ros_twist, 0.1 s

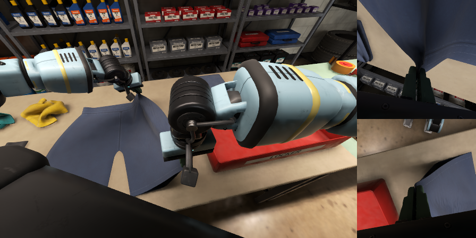R 334 54 980, 0 1 -100, -49 87 1, 3. L 646 375 918, 55 0 -83, -36 91 -23, 5. Base. Head 17 49. Camera 175 23 1339, 63 20 -75, 30 -96 0

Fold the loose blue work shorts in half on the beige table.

right_twist: {linear: {x: 0.000, y: 0.000, z: 0.000}, angular: {x: 0.00, y: 0.00, z: 0.00}}
right_gripper: {position: 0.000}
left_twist: {linear: {x: 0.000, y: 0.000, z: 0.000}, angular: {x: 0.00, y: 0.00, z: 0.00}}
left_gripper: {position: 0.002}
cmd_vel: {linear: {x: -0.010, y: 0.015}, angular: {z: -0.01}}
head: {pan: 0.00, tilt: 0.00}
